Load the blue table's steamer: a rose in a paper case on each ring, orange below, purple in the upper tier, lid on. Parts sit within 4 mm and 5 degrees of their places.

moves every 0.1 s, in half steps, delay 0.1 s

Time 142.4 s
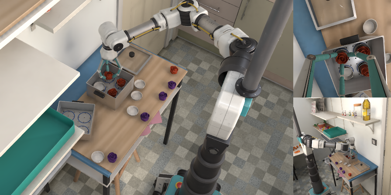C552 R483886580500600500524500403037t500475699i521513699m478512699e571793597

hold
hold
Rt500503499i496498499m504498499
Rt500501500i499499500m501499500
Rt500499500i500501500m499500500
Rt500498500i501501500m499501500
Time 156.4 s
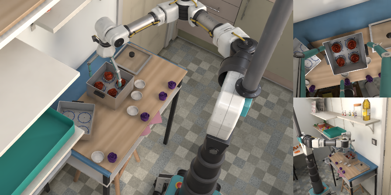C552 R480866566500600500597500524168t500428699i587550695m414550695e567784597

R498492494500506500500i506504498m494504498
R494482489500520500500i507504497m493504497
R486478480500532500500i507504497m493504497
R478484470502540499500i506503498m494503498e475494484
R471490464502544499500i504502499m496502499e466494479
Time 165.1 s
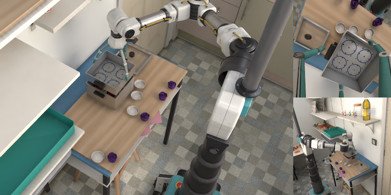C552 R493863578500600500449500414175t500428699i593549696m408549696e581789603

R502502499503500503500
R502508499508500503500
R502514499508500503500
R501516497
R500514496
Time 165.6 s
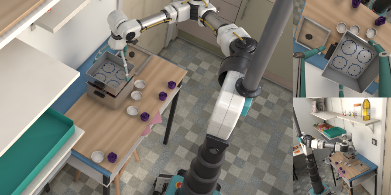C552 R493865579499600504449503414175t500428699i593549696m408549696e581790603

R500508496
R501502491
R501500487
R503498486
R502498489e501494502
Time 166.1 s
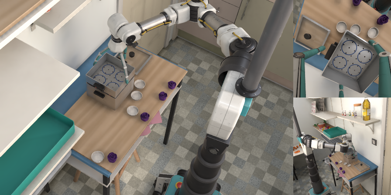C552 R492868578499600504448503414175t500428699i593549696m408549696e581791602

R502500495498500501500
R502504499496500500500
R501508504494500500500
R500508504493500498500
R501506504494500500500
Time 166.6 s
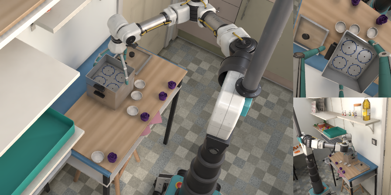C552 R492869577499600503448502414175t500428699i593549696m407549696e581791602

R501502502496500500500
hold
R502498499
hold
hold
Ri513508492m487508492
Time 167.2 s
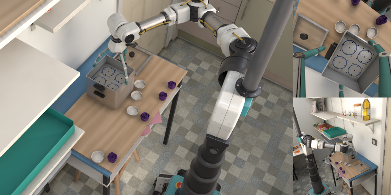C552 R492870578500600500449500414175t500428699i593549696m407549696e581791602

Ri520512488m480512488
R501496497i520511487m480511487
R501498497i507505495m493505495
Ri494499503m506499503
Ri490498506m509498506
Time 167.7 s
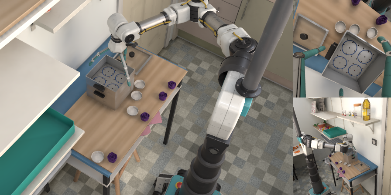C552 R492870578499600500449499414175t500428699i611561684m389561684e581791602

Ri492498505m508498505
Ri496499503
hold
hold
R501486497
R501472497
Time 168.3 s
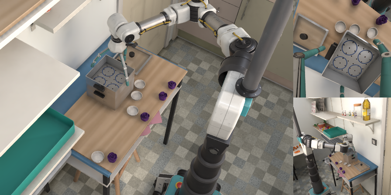C552 R492870578500600500449499414175t500428699i602559690m398559690e581791602

R501452497
R501438497
R500438496
R501448497
R501466497
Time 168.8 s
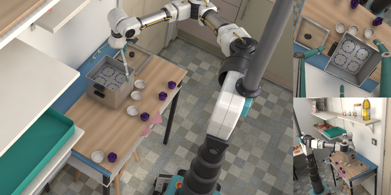C552 R492862578499600500449499414175t500428699i602558690m398559690e581788603

hold
hold
hold
hold
Rt500524501i486492508m514492508
Ri485492507m515491508
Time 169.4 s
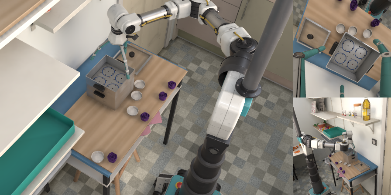C552 R492858578500600500449499414175t500428699i602558690m398559690e581786603

Rt500524500i479488510m521488510
Rt500512499i479488508m521488508
Ri479488507m521488507
Ri482489505m518489505
Ri486492502m514492502
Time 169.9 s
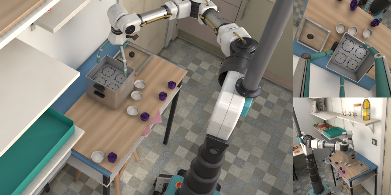C552 R492858578500600500449499414125t500459700i572541704m428541704e581786603

Ri490494501m510494501
Ri492496500m508496500
Ri493496499m507496499
Ri493496499m506497499
Ri494496499m506496499
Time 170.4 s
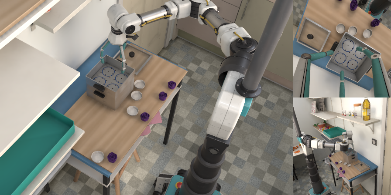C552 R492858578500600500449499414097t500459699i554531706m446531706e581786603

Ri493496498m507496498
Ri493496498m507496498
R506492498502494499500t500501500i515509495m484509495
R514484497502482499500i513508496m486508496
R529478498504470499500t500501500i506503497m493504497
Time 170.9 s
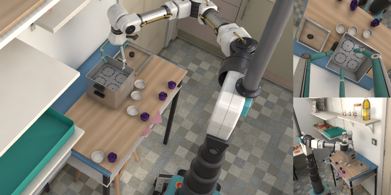C552 R493858578500600500449500414087t500460699i547527703m452527703e581786603

R544482498504462499500i493496499m507496499
R558488500504456499500i490494500m510495500
R562494500504454499500i490494500m510494500
R564496499504452499500i490494500m510494500
R564496499504454499500i490494500m510494500
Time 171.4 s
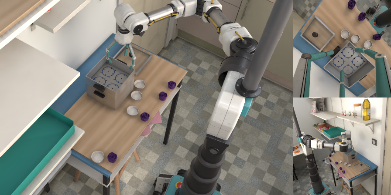C552 R501855578500600502474502404087t500460700i547527700m452528700e588785606

R563496497506454498500i490494500m510494500
R563496497506454498500t500505499i495498499m504498499e559486514
R564498499504452499500t500515497i484491497m516491497e563486513
R564498499504452499500t500499500i498499500m503498500e564484512
R564504499504452500500t500494501
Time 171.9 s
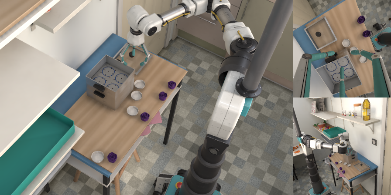C552 R516855579499600506511506401053t500470698i529517698m469518698e603782610

R561510498504452500500
R557526498504458500500
R546546498503468501500
R529572498502480499500
R508596499
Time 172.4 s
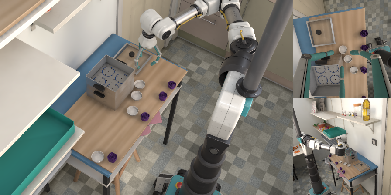C552 R526859580497600508538509408065t500461699i533519699m466519700e612781610

R490614497
R479622495
R479612495
R483588496
R488558496
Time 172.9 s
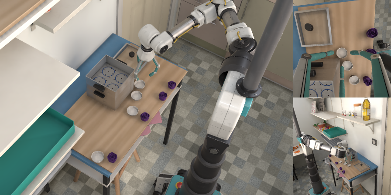C552 R525884579497600508542508410065t500461699i533519699m466519700e608792608

hold
R499510496
hold
hold
hold
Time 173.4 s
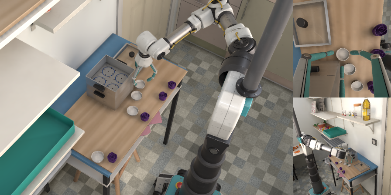C552 R523889579497600508542509410065t500461699i533519699m466519700e607794608

R502510499501502502500e503496501
R502526499501504502500
R502542499
R501550497500504500500
R499544498
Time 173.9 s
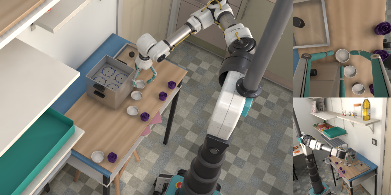C552 R523896580496600508540509409065t500461699i533519699m466519700e606795607

R499532498
R501518497
R501508497
hold
hold
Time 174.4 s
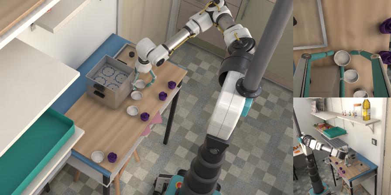C552 R523900580496600508540509409065t500461699i533519699m466519700e606797607

hold
Rt500502500i498499500m503499500
Rt500505500i496497500m504498500
Rm504498500
Rt500505500i496498500m504498500
Rt500501500i498499500
Rt500502500
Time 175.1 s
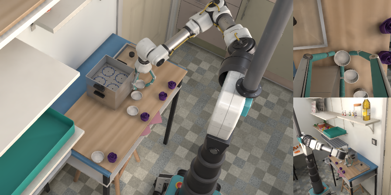C552 R523900580496600508540509409055t500466699i529517699m471517700e606797607

R501496497i498499500
R501484497m502499500
R503468497500496500500
R508442499500486500500
R516418503500472500500
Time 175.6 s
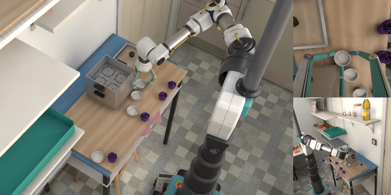C552 R524897580496600508541509409053t500467699i528516700m472517700e606796607

R526398505500462500500
R533388509500454500500
R537384507499452498500
R533382507499452498500
R520386503499454498500
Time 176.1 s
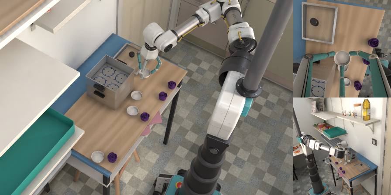C552 R529876581494600507565509425053t500467699i528516700m472517700e615787610

R501392497500456500500
R477408490500458500500
R452424482500460500500e460480502
R426446474499460498500
R407466469499458498500
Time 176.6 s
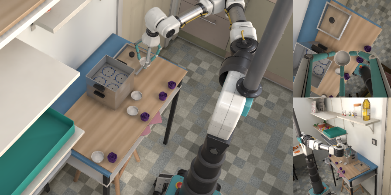C552 R526857580492600504585509448053t500467699i528516700m472517700e618780611

R395484465500454500500
R390494463500452500500
R387500461501452502500
R385506462501452502500
R385510462501452502500
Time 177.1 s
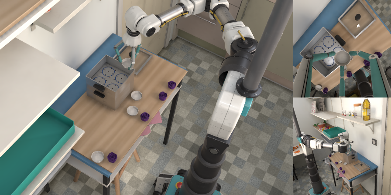C552 R503854573492600501597508479053t500467699i528516700m472517700e596781608

R387514461501452502500
R389518461501452502500e399508459
R394520463501454502500
R411518469501462502500
R433512476501472502500
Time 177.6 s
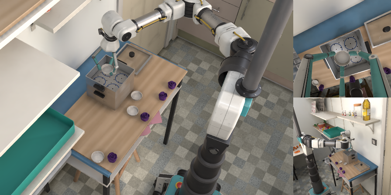C552 R480858566492600498599508513053t500467699i528516700m472517700e573784600

R460508485501482502500
hold
R494500496
hold
hold
R501510497500498500500
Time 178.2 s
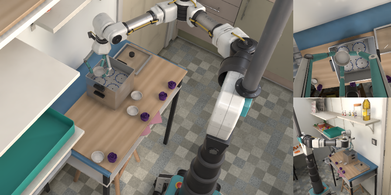C552 R472860564492600497597509524053t500467699i528516700m472517700e565785596

R499526498
R499550498500496500500
R499564498
R501564497501496502500
R501554497
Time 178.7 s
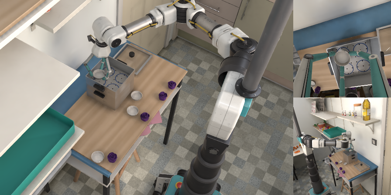C552 R472867564492600497596509525053t500467699i528516700m472517700e565788595

R501540497
R501528497
R500514496
hold
R501500497
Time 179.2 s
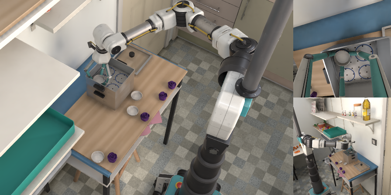C552 R472876564491600497596509527053t500467699i528516700m472517700e565792594

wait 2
Ri499499500m501499500
Rt500501500i500500501m500500501
Rt500499500i501501500m499501500
Rt500498500i502501500m498501500
Rt500497500i502501499m498501499
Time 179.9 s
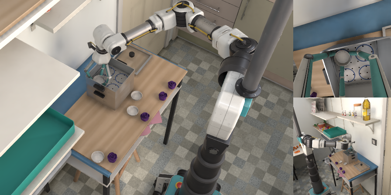C552 R472876564491600497596509527054t500467699i529517700m471517700e565792594

Rm498501500
hold
Rm499500500
R503490497
R504478499
R504454494
R500428489
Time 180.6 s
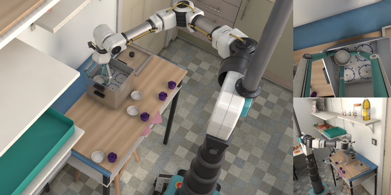C552 R472875564491600497596509526059t500464699i531518699m469518700e565792594

R500410477500502500500e491458504
R502404459
R504416437
R505436412501502497500
R508456392501504497500
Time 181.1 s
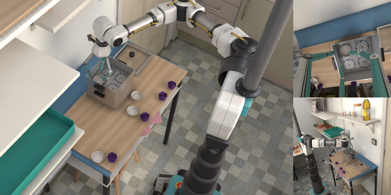C552 R472859558491600497596510526059t500464699i531518699m468518700e564784595

R512476374
R514490362500504500500
R517502359
R519516358500504500500e451516456
R520528360e449522449
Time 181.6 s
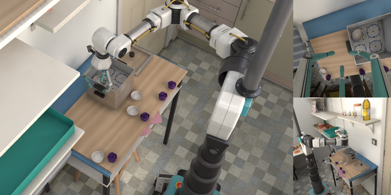C552 R475854533492600498597509523059t500464699i531518699m468518700e555784588

R521540364500504500500e452528447
R521550368
R520562371498504501500
R515570377
R511580382500504500500
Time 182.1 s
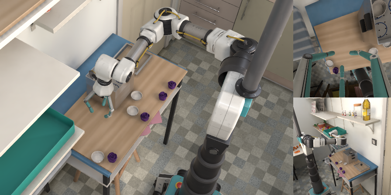C552 R478863505492600499597509521059t500464699i531518699m468518700e544790576

R506584386500504500500
R499588389
R493586391
R489576404501502502500
R488560423
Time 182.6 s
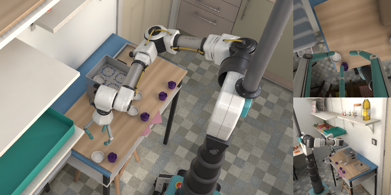C552 R479881482492600499598508518059t500464699i531518699m468518700e536802559

R491540448499502503500
R495520474498502501500
hold
R500500496
hold
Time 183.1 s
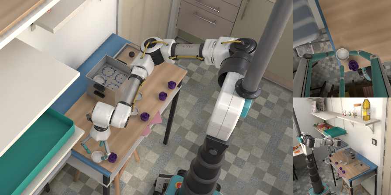C552 R477889472492600498598508517059t500464699i531518699m468518700e533807549

hold
R501512497t500497500i503502500m498502500
R501526497
R501542497t500497500
R501550497
R501546497
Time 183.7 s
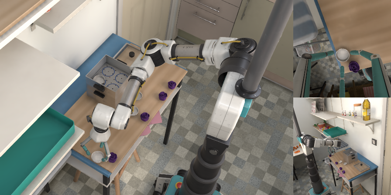C552 R477894472492600498598508517065t500461699i534519699m467520700e534810548

R501536497
R499520498501500502500
hold
hold
hold
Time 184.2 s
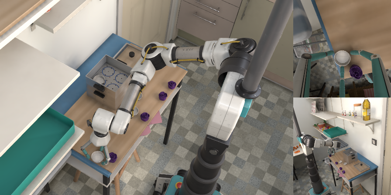C552 R477900471491600498598509517065t500461699i534519699m467520700e535812547

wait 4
R502500499
hold
hold
hold
Rt500505500i496498500m505497500
hold
Rt500505500i496498500
Rm502498499
